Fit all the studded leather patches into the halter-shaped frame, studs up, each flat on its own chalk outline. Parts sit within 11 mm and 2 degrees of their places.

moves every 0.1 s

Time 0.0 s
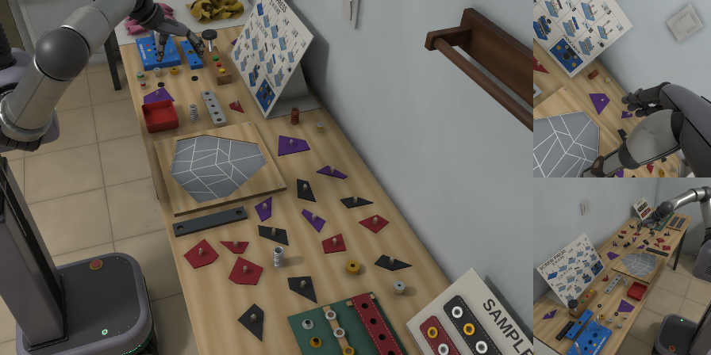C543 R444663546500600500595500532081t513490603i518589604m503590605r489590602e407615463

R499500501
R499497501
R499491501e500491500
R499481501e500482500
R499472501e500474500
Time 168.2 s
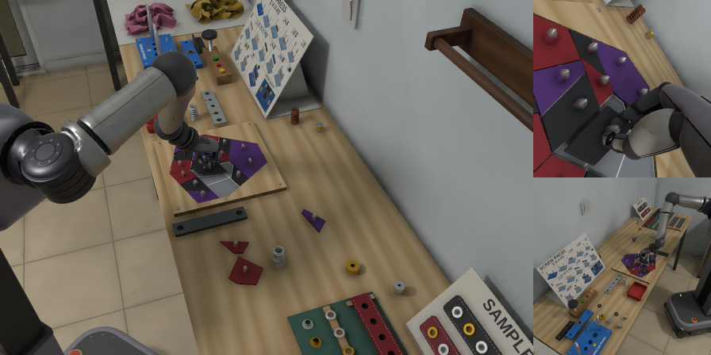C543 R458737525501600500590499543002t513528605i513549606m506537558r492535551e453633474

R499508499
R497506501
R495504502
R495502502
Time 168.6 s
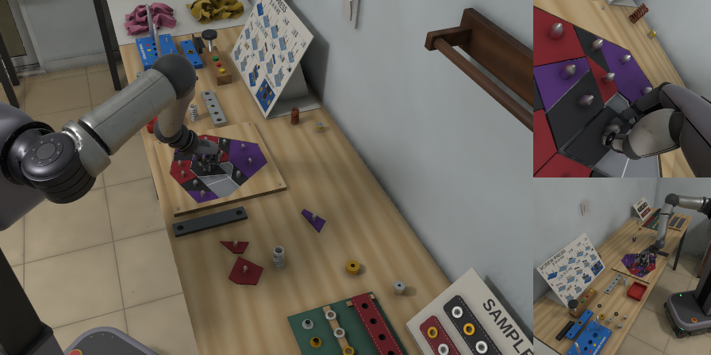C543 R458740525502600500590498544002t513528605i513549606m506537558r492535551e453635475

R496502501t500503499i501497499
Rt500501500i500499500
Rt500499500i500501500
Rt500498500i499502500
Rt500496500i499503500
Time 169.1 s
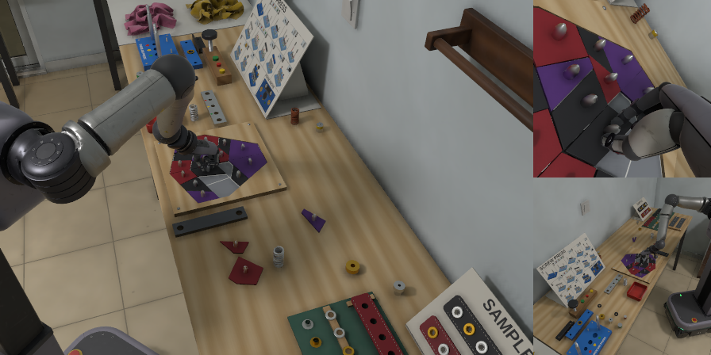C543 R457740526502600500590498544005t513527605i513551606m506537559r492535551e452635475

Rt500495500i499504500
Rt500498500i499504500m500500501r500500501
Rm500500502r500499503
Ri500501500
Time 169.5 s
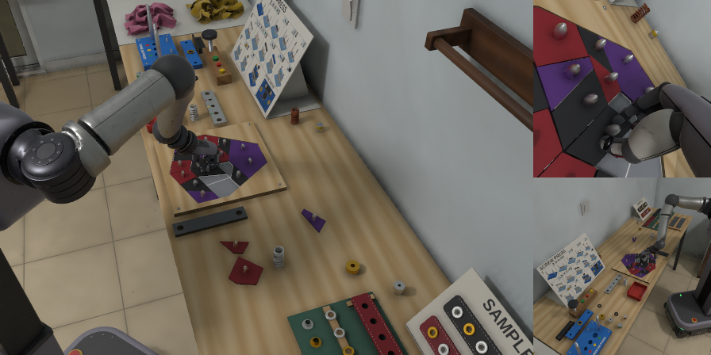C543 R457740526502600500590498544010t512524605i512555606m506537560r492534553e452635475

Rm500500502r500500503
Ri500499499
Rr500500501
Rm500500501
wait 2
R499487500499500500500
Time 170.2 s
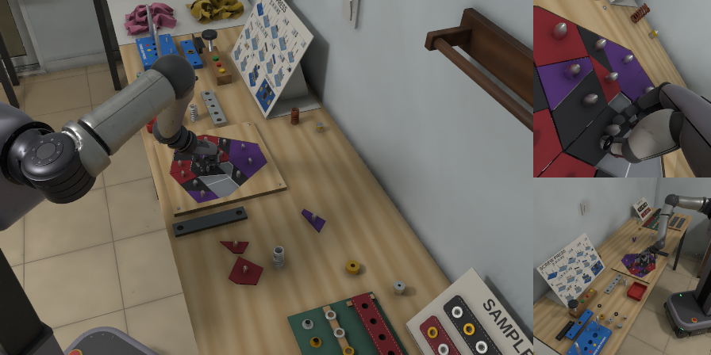C543 R457740526502600500590499544009t513524605i513554605m506537562r492534555e452635475

R501475498499499501500
R513464491499494501500
R527461481500489501500e523465464
R545470470500484500500e532470452
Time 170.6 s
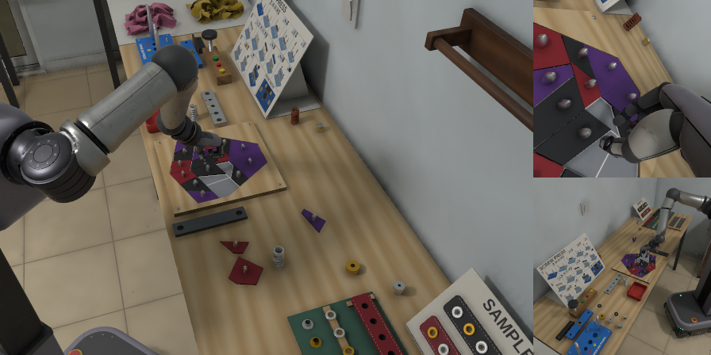C543 R462730523501600500587500550009t513524605i513554605m506537562r492534555e455627470

R557481461500481500500e537480443
R565491456500479500500
R567496453500478500500
R568498453500478500500
